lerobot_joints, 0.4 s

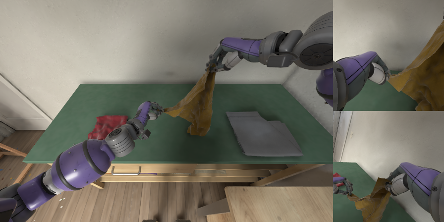R joints 59 64 -34 129 66 -57 33, 445 -145 507, 28 32 -90, 82 41 40, 0, tips 17 50 121, 24 57 126, 4 51 124, -13 49 122. L joints 25 39 -51 119 -22 -37 105, 448 21 303, 44 -67 -60, -88 -20 -42, 0, tips 10 -51 120, 18 -55 125, 4 -57 127, -12 -49 121. Torso joints 533. Base. Head 0 49. Camera 90 0 718, 66 0 -75, 0 -100 0
{"right_j1.pos": 59.2, "right_j2.pos": 64.0, "right_j3.pos": -34.4, "right_j4.pos": 129.0, "right_j5.pos": 66.0, "right_j6.pos": -57.0, "right_j7.pos": 33.1, "right_grip.pos": 0, "right_thumb_x.pos": 16.8, "right_thumb_y.pos": 49.7, "right_thumb_z.pos": 120.7, "right_index_x.pos": 23.6, "right_index_y.pos": 57.0, "right_index_z.pos": 126.1, "right_middle_x.pos": 4.5, "right_middle_y.pos": 50.5, "right_middle_z.pos": 124.0, "right_ring_x.pos": -12.7, "right_ring_y.pos": 48.9, "right_ring_z.pos": 121.7, "left_j1.pos": 25.0, "left_j2.pos": 39.3, "left_j3.pos": -50.6, "left_j4.pos": 119.2, "left_j5.pos": -21.6, "left_j6.pos": -36.7, "left_j7.pos": 104.9, "left_grip.pos": 0, "left_thumb_x.pos": 9.5, "left_thumb_y.pos": -50.7, "left_thumb_z.pos": 120.0, "left_index_x.pos": 17.7, "left_index_y.pos": -54.5, "left_index_z.pos": 125.2, "left_middle_x.pos": 4.1, "left_middle_y.pos": -57.4, "left_middle_z.pos": 126.7, "left_ring_x.pos": -12.3, "left_ring_y.pos": -49.1, "left_ring_z.pos": 121.4, "t1.pos": 533.0, "forward.pos": 0.0, "left.pos": 0.0, "turn_left.pos": 0.0, "pan.pos": 0.0, "tilt.pos": 48.8}

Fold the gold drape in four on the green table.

{"right_j1.pos": 55.4, "right_j2.pos": 67.6, "right_j3.pos": -33.3, "right_j4.pos": 125.1, "right_j5.pos": 78.2, "right_j6.pos": -50.7, "right_j7.pos": 22.0, "right_grip.pos": 0, "right_thumb_x.pos": 18.8, "right_thumb_y.pos": 69.7, "right_thumb_z.pos": 109.7, "right_index_x.pos": 19.6, "right_index_y.pos": 36.0, "right_index_z.pos": 117.2, "right_middle_x.pos": 4.9, "right_middle_y.pos": 44.4, "right_middle_z.pos": 120.8, "right_ring_x.pos": -12.7, "right_ring_y.pos": 48.9, "right_ring_z.pos": 121.7, "left_j1.pos": 34.8, "left_j2.pos": 50.8, "left_j3.pos": -55.0, "left_j4.pos": 125.7, "left_j5.pos": -6.4, "left_j6.pos": -38.2, "left_j7.pos": 96.8, "left_grip.pos": 0, "left_thumb_x.pos": 18.8, "left_thumb_y.pos": -69.9, "left_thumb_z.pos": 109.7, "left_index_x.pos": 19.6, "left_index_y.pos": -36.3, "left_index_z.pos": 117.1, "left_middle_x.pos": 4.7, "left_middle_y.pos": -45.7, "left_middle_z.pos": 120.7, "left_ring_x.pos": -12.3, "left_ring_y.pos": -49.0, "left_ring_z.pos": 121.4, "t1.pos": 533.0, "forward.pos": 0.0, "left.pos": 0.1, "turn_left.pos": 0.0, "pan.pos": 0.1, "tilt.pos": 48.8}
